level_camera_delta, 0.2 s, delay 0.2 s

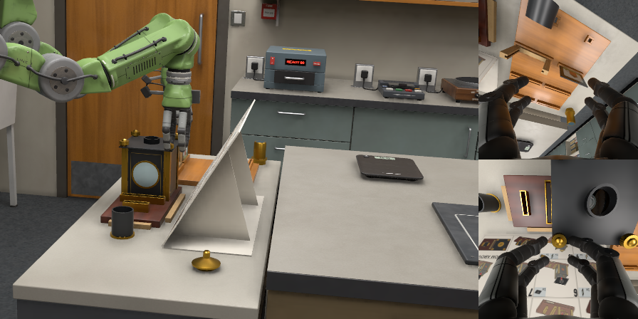R -133 376 1583, 0 100 0, 6 0 100, 31, tips 18 -24 147, 18 24 146, -18 23 147, -18 -23 147. L -156 372 1927, 19 98 6, -30 0 96, 93, tips 18 54 147, 18 -54 146, -18 -54 147, -18 54 147. Base. Camera 543, 1 25 97, 100 -6 0

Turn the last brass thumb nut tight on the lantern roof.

R500501504500478500487t500509500i500492500m500492500r500508500 L500500500500500500501t500500500i500500500m500500500r500500500 B500500500
